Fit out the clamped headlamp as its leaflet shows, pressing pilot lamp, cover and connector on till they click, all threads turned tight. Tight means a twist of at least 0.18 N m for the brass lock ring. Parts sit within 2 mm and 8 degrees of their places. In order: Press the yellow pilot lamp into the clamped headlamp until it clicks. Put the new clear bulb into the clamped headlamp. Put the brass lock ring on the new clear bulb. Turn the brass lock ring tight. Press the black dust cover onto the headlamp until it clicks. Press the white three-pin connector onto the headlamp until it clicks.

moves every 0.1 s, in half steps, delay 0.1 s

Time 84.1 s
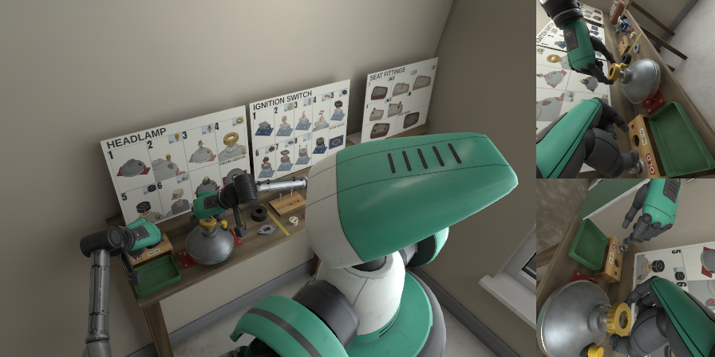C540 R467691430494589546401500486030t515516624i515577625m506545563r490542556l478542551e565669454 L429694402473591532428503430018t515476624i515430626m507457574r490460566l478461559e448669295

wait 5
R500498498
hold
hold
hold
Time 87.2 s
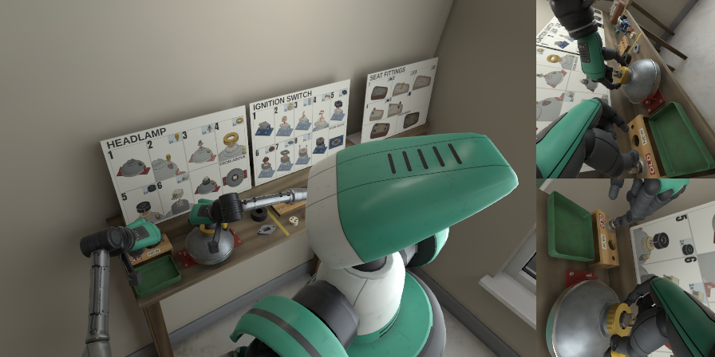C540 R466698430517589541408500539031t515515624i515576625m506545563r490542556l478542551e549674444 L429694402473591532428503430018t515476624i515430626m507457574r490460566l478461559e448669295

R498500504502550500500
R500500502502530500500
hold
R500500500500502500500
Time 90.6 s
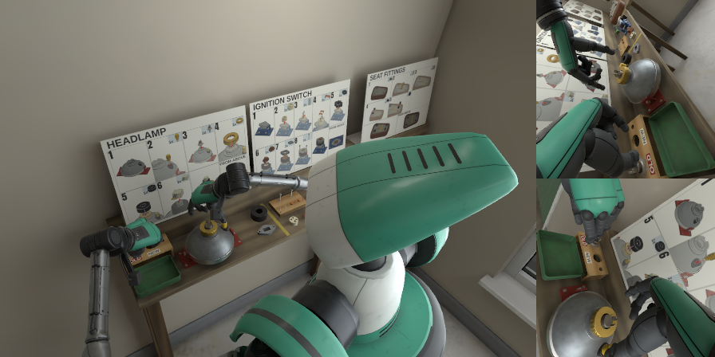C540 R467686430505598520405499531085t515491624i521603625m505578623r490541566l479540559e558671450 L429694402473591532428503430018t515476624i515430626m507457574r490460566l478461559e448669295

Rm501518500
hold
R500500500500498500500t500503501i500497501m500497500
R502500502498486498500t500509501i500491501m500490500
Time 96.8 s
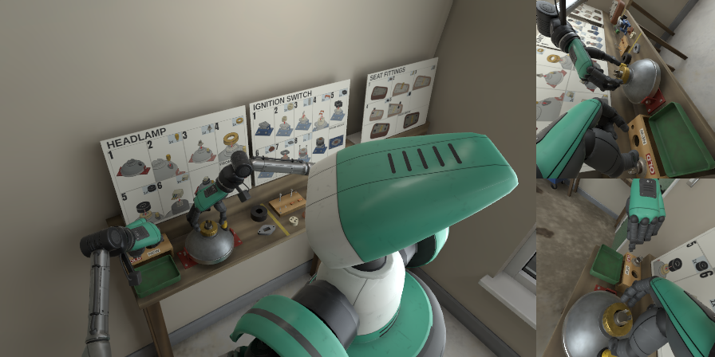C540 R467695431500600502413501450057t515511624i524582625m506583626r490541563l478540558e568665456 L430694402473591532428503430018t515476624i515430626m507457574r490460566l478461559e448669295

R498510500498412500500r500500502l501500501
R498520498498440500500r500500502
R500520498498470500500r500500502
Rl500499501
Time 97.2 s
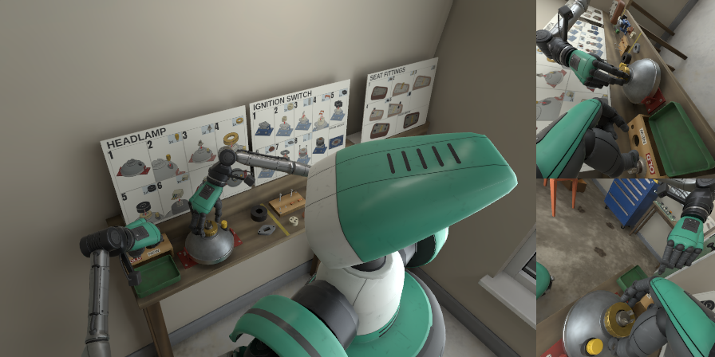C540 R467698431499600500444500417057t515511624i524582625m506583626r490541565l479540559e560665453 L429694402473591532428503430018t515476624i515430626m507457574r490460566l478461559e448669295

hold
hold
hold
R500500500500506500500t500505500i500495500m500495500
R500498500500510500500
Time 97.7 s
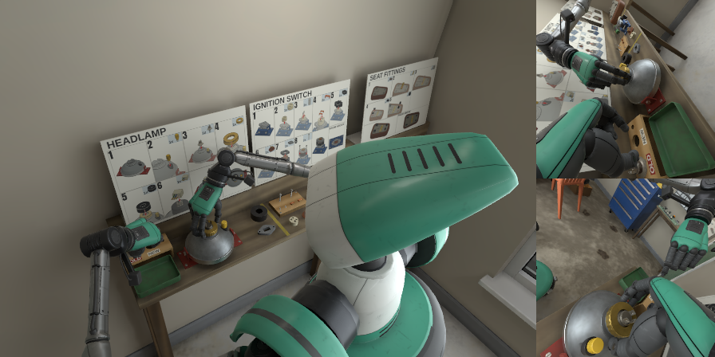C540 R467699431499600500444500417057t515511624i524582625m506583626r490541566l478539560e560666453 L429694402473591532428503430018t515476624i515430626m507457574r490460566l478461559e448669295

R502498500500516500500t500505500i500495500m500494500
R502498500500520500500t500504500i499500500m500494499
R502500502500534500500t500502500i499499500m500498499e527496512
R500500500500550500500t501507500i499496500m500496499r500500499l500501498
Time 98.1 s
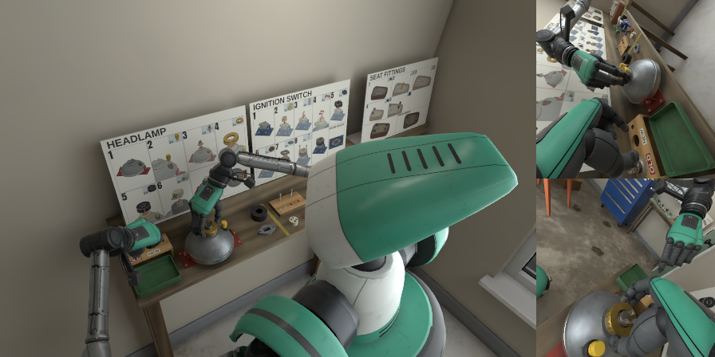C540 R467698431499600500435500424049t515515624i524579625m506578626r490541566l478539560e563666455 L429694402473591532428503430018t515476624i515430626m507457574r490460566l478461559e448669295

R502500502500576500500t501512498i499493499m500494498r500500497l501500497
R502502500500596500500t501512498m500493498l501501497
R502502500500608500500t501513498i499491499m500492498r500500497l501501497
R500500500500612500500r500500497
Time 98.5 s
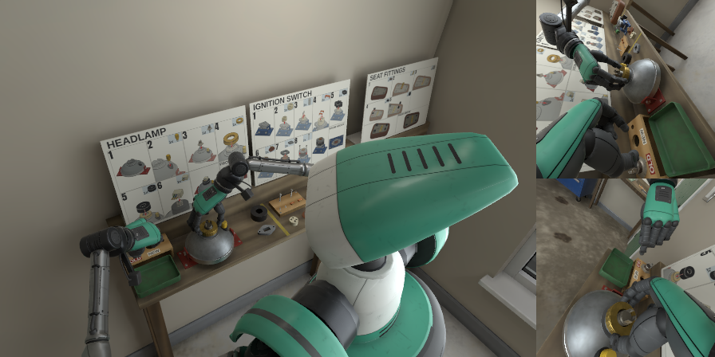C540 R467699431500600500405500470047t515517624i524579625m507578625r490540563l479539557e571665457 L429694402473591532428503430018t515476624i515430626m507457574r490460566l478461559e448669295

R500500500500614500500l500500498
R500500500502616500500r500500497l500500498
R500500500502618500500
R500500500502618500500m499492499r500501497l500501498e417510465
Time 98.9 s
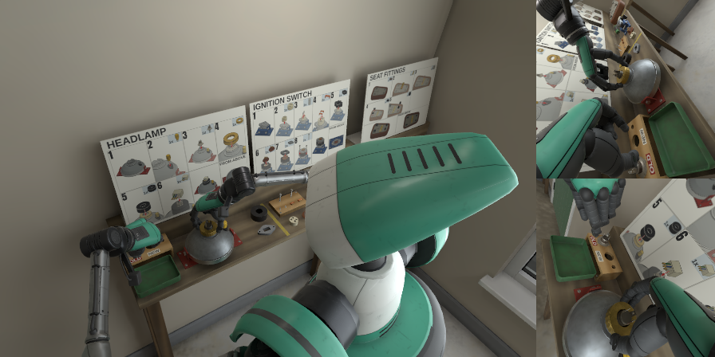C540 R467699431499600500411500546047t516516624i524578625m507578625r490540560l479540554e564668454 L429694402473591532428503430018t515476624i515430626m507457574r490460566l478461559e448669295

R500500500500618498500
R500498500502614498500
R502498500502582498500t500513498i500493499m500494499r499501498l500501498
R502498500502538498500
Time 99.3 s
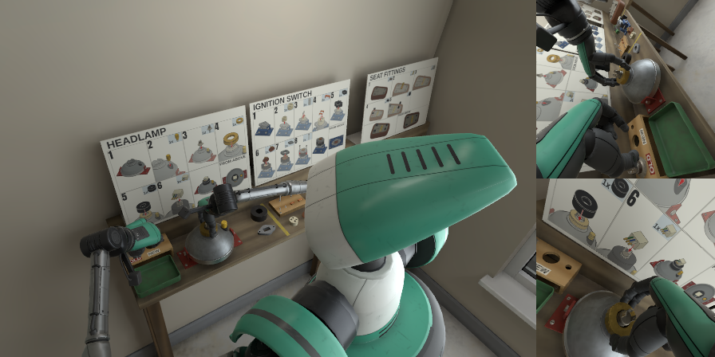C540 R467699431498600499463500593047t516515624i524577625m506577625r490541558l479541553e551670447 L429694402473591532428503430018t515476624i515430626m507457574r490460566l478461559e448670295

hold
hold
hold
R502498500500494500500t501512499i499495500m500495499r500501499
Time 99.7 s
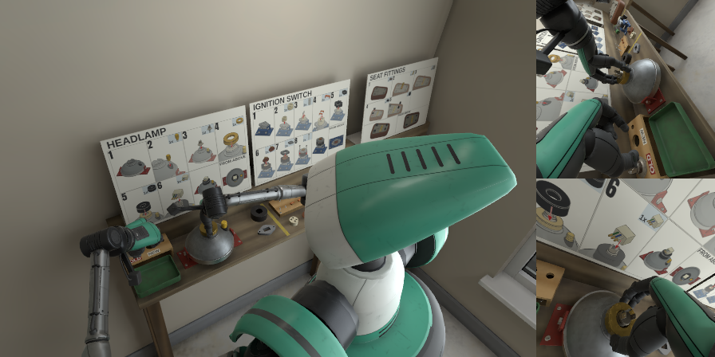C540 R467699431499600500478500598047t515515624i525577625m506577626r490542556l478542551e547670444 L429694402473591532428503430018t515476624i515430626m507457574r490460566l478461559e448670295

R502496500500488500500t500505500i500498500m500498500r500501500
R502486500500476500500t500499500i500501500m500501500r500499500
R500476500500460500500m500501500r500499500e524480524
R500480500500430500500t499498500i500502500m500502500e549478538
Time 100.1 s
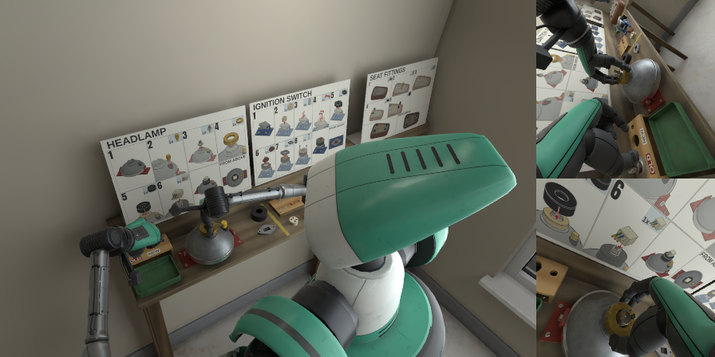C540 R467698431499600500470500596048t516515625i525578626m506578626r490542556l478542551e549670445 L429694402473591532428503430018t515476624i515430626m507457574r490460566l478461559e448670295

R502492500500404500500t500497500i500503500m500502500e574484546
R504500500500388500500t500496500i500505500m500505500r500499502l500499504e586492545
R502500500500386500500i499504500r500499506l500499503
R502500500498384500500r500499505l501498506
